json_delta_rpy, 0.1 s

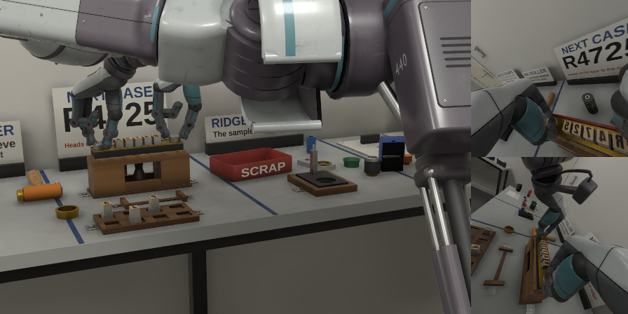R 678 297 924, 0 7 -100, 20 98 7, 8, tips 21 37 153, 24 77 155, 9 54 93. L 638 463 923, 6 5 -100, -58 -81 -7, 10, tips 21 -35 154, 24 -76 156, 8 -54 93. Base. Camera -849 399 1240, 96 -15 -24, -16 -99 -1

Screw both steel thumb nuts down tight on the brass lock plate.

{"right": {"position": {"x": 0.7, "y": -0.5, "z": 0.3}, "rotation": {"roll": 0.0, "pitch": -0.1, "yaw": 0.1}, "index": {"index_x": 0.3, "index_y": -2.1, "index_z": 0.1}}, "left": {"grip": 0.00, "thumb": {"thumb_x": 1.0, "thumb_y": -13.5, "thumb_z": -5.0}, "index": {"index_x": 2.2, "index_y": 13.1, "index_z": -5.8}, "middle": {"middle_x": 0.0, "middle_y": 0.0, "middle_z": -3.0}}}
